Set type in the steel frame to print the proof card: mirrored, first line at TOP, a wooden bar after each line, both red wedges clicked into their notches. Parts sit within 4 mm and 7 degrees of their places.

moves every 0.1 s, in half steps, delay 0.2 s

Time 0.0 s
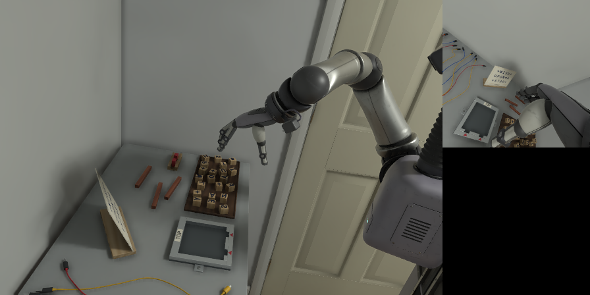C529 R524591411500600500408500540080t513490603i518589604m503590605r489590602e595551461

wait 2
Ri501500500r500491501
Rm501500500r500464495
Ri502500500m502500500r502446473
Rr502457456
Rr502480460
hold
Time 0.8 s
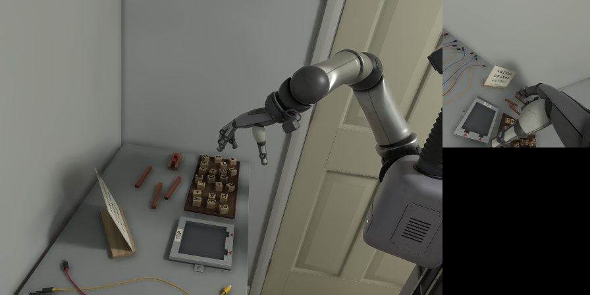C529 R524591411500600500408500540080t513490603i519589604m504590605r489554596e595551461

hold
Rr500500498
R501500498r500500499
Re499494502
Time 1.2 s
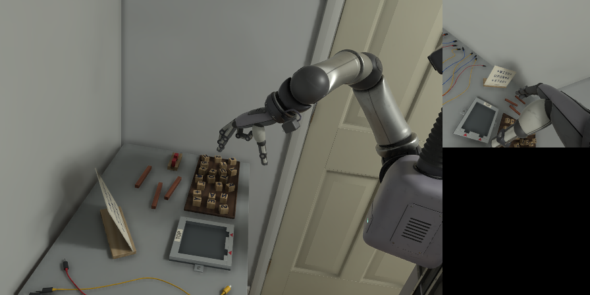C529 R524591411500600500408500540080t513489603i520589604m505590605r491534556e595551461

Re498488503
R500500500e495480504
R500502500e495476504
Re494470506
Re493466505
